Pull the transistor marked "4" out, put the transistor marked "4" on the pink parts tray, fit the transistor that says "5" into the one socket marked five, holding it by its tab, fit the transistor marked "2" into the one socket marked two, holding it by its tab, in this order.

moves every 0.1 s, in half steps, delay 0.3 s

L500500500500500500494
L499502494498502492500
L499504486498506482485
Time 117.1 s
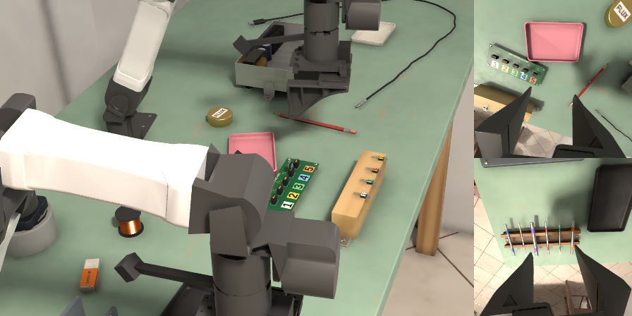C534 R480666387498600502523499597075 L513668530499600499523501597075

L496506474495510468500
L495506460491514453487
L493506454487516444500
L493508454484516440486
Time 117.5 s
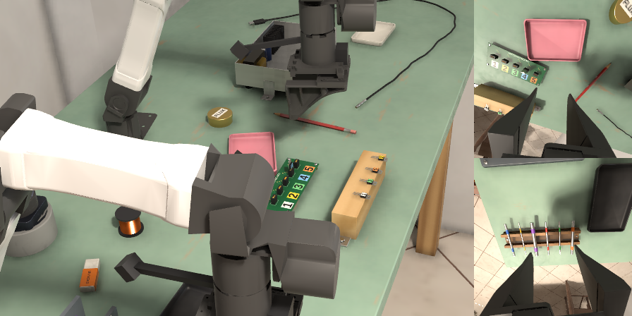C534 R480666387498600502523499597075 L513669528508600497526501597056

L493514454482516441500
L489520453482516442493
L488526458485514452500
L488532468490510465500
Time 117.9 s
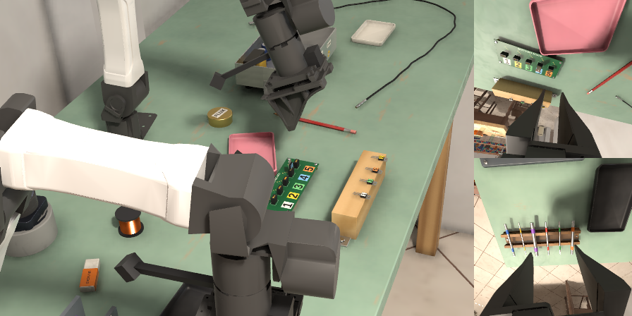C534 R480666387498600502523499597075 L512672518545588483537499593029

L494532483495506481500
L494528493499502494500
L498518499502500500500
L498512500502500501500
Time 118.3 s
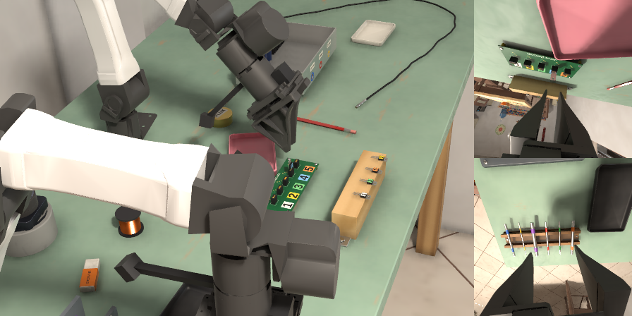C534 R480666387498600502523499597075 L510678511562573473543497590022

hold
hold
hold
hold
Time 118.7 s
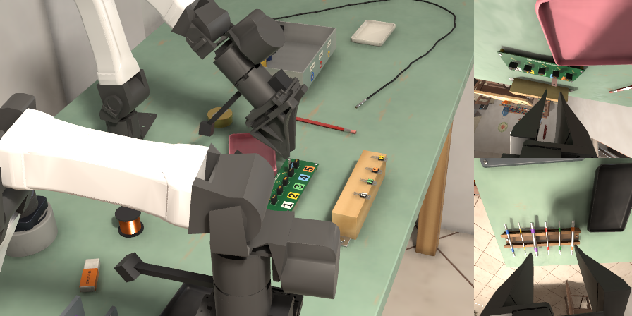C534 R480666387498600502523499597075 L510679511563573472543497590022

hold
L500520500501498504500
L500528500502498508500
L500528498502498508500
L500520498
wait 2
L500506498
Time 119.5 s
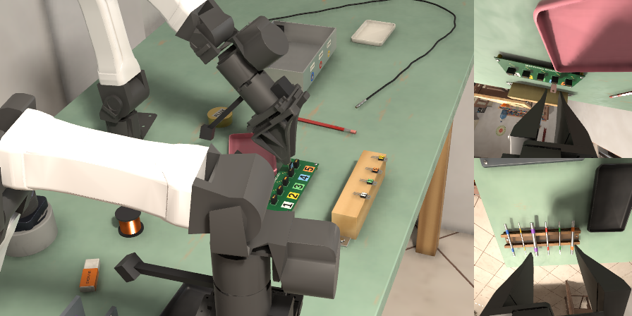C534 R480666387498600502523499597075 L510683511560576474542498591022

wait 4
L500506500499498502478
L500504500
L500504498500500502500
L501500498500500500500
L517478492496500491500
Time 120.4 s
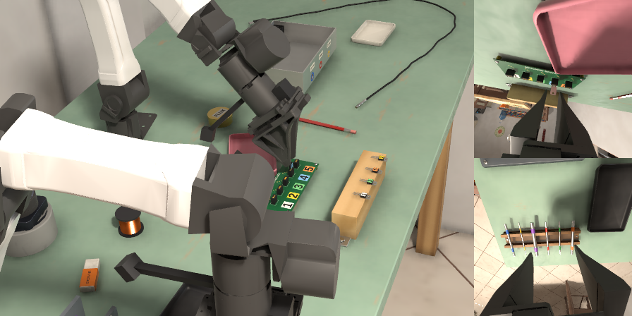C534 R480666387498600502523499597075 L510683511560576474542498591012

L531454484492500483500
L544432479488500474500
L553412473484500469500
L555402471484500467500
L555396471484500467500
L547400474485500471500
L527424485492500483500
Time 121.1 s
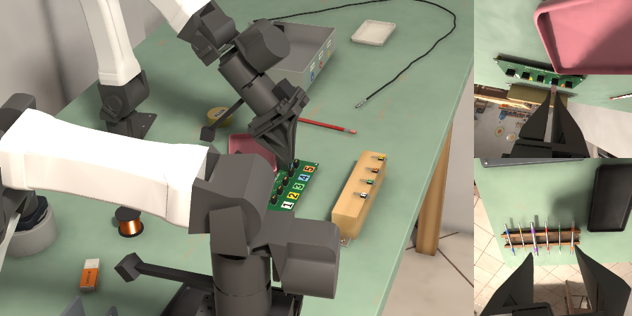C534 R480666387498600502523499597075 L511682511561575474542498591009

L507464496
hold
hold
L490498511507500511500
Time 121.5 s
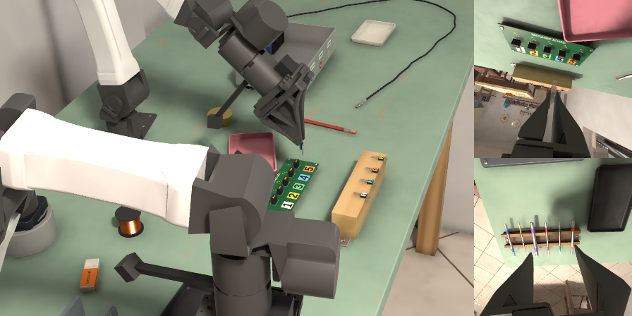C534 R480666387498600502523499597075 L515670508568567470542498591010

L479504523514498525500
L469510534520498541500
L466516547524496552500
L459522555526496560500
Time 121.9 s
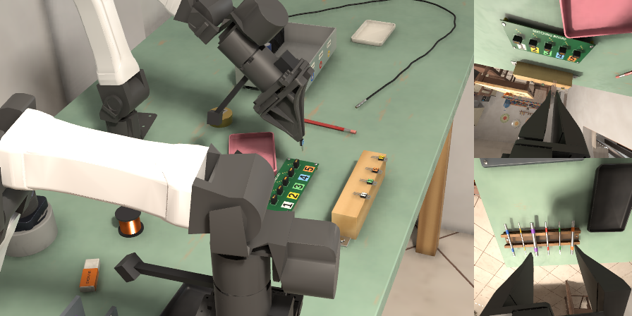C534 R480666387498600502523499597075 L514670510564572472542498591009

L455524554525496562500
L455526552523496564500
L458528549521496563500
L468532538516496552500
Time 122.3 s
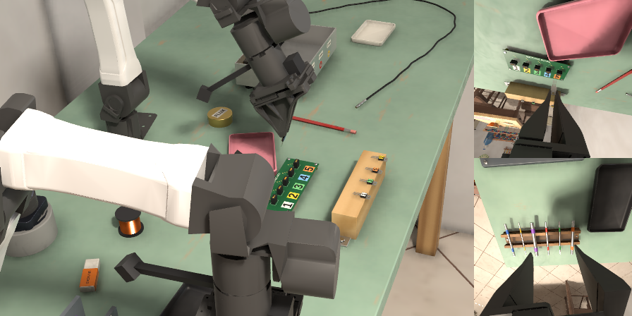C534 R480666387498600502523499597075 L506674519535593487540497592009

L475534524509498539500
L486530511506498525500
L495524505504500516500
L500514502
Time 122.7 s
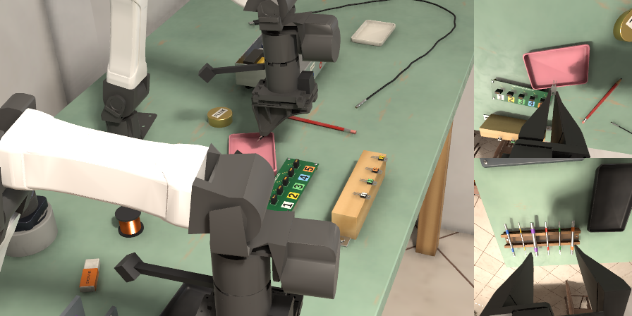C534 R480666387498600502523499597075 L498680528498600501538500593009

L500506500499500504500
hold
hold
hold
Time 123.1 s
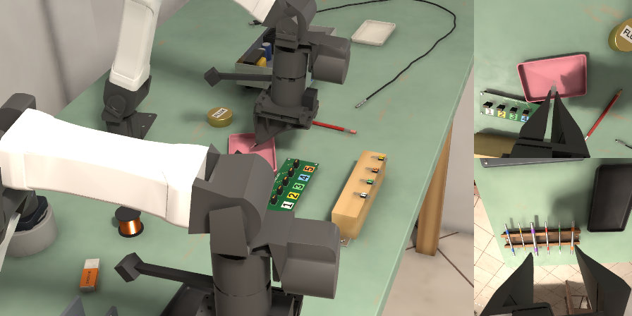C534 R480666387498600502523499597075 L497683529489599504538501593009

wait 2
L504514499501500506500
L506524499502500510500
L504524499502500510500
L503516497501500506500
L504508499
hold
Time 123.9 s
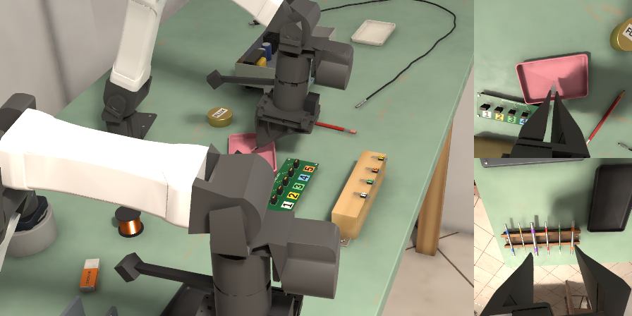C534 R480666387498600502523499597075 L497686529485599505538501592009

hold
L503504497500500500513
hold
hold
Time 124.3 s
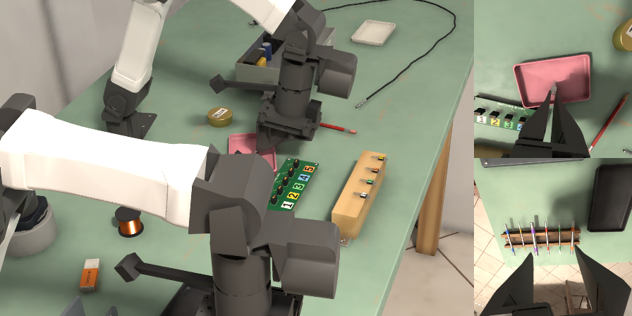C534 R480666387498600502523499597075 L497687529484599506538501592009

hold
hold
hold
L512478497496500491500
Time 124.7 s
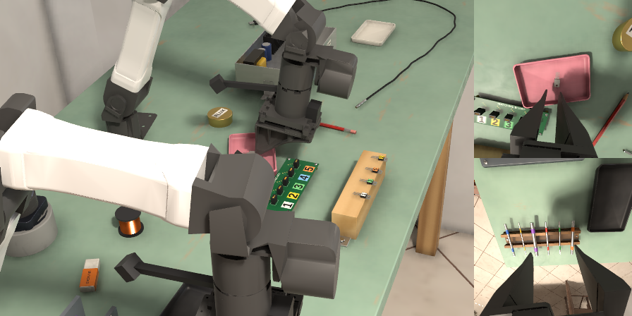C534 R480666387498600502523499597075 L497687528484599506538501592022

L524454490493500479500
L554434469487502464500
L589430448486502456500
L609442431486504456500
L616460424487504462500
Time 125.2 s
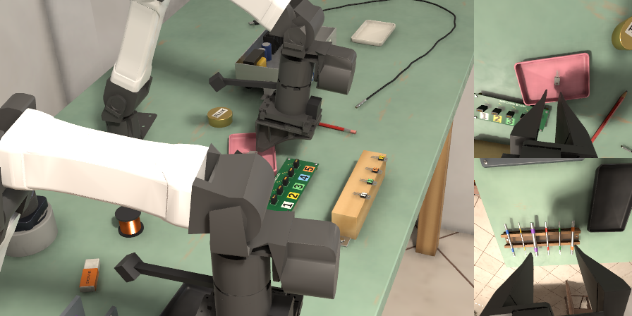C534 R480666387498600502523499597075 L499684527491599503538500592022

L617480421488504468500
L615496422490504474497
L619502421492504473500
L618506423492504475500
